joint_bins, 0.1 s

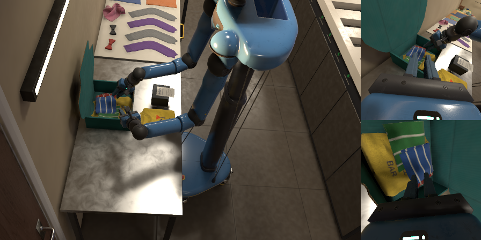R joints -26 7 87 -14 -62 115, 572 -31 126, 58 4 -81, 81 5 58, 19. L joints 28 2 100 70 -94 102, 505 201 273, 44 -83 -34, -88 -47 0, 20. Torso joints 813. Base. Camera 388 1305 1653, -11 -61 -79, -99 0 13

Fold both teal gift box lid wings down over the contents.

127 127 134 126 122 131 51 128 128 128 128 128 128 54 128 128 128 128
